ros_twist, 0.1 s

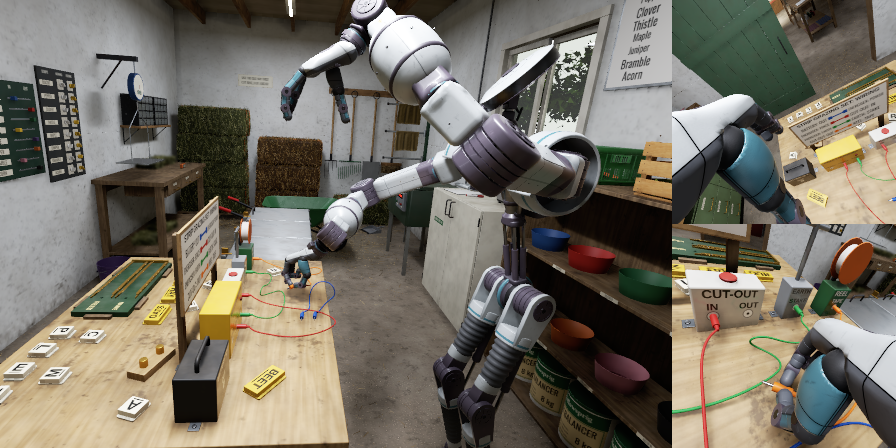R 701 -190 45, 18 14 -97, 60 -80 -1, 0, tips 25 40 133, 28 65 137, 9 54 84. L 697 138 655, 0 0 -100, -100 0 0, 119, tips 21 14 152, 30 -130 154, 6 -130 154. Base. Camera 867 1074 643, -23 -94 -26, -97 23 6

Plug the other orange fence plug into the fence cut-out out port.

right_twist: {linear: {x: 0.028, y: -0.010, z: 0.002}, angular: {x: -0.01, y: -0.01, z: -0.69}}
right_gripper: {position: 0.000}
right_thumb: {thumb_x: 0.000, thumb_y: 0.000, thumb_z: 0.000}
right_index: {index_x: 0.000, index_y: 0.000, index_z: 0.000}
right_middle: {middle_x: 0.000, middle_y: 0.000, middle_z: 0.000}
left_twist: {linear: {x: 0.000, y: 0.000, z: 0.000}, angular: {x: 0.00, y: 0.00, z: 0.00}}
left_gripper: {position: 0.119}
left_thumb: {thumb_x: 0.000, thumb_y: 0.000, thumb_z: 0.000}
left_index: {index_x: 0.000, index_y: 0.000, index_z: 0.000}
left_middle: {middle_x: 0.000, middle_y: 0.000, middle_z: 0.000}
cmd_vel: {linear: {x: 0.000, y: 0.000}, angular: {z: 0.00}}
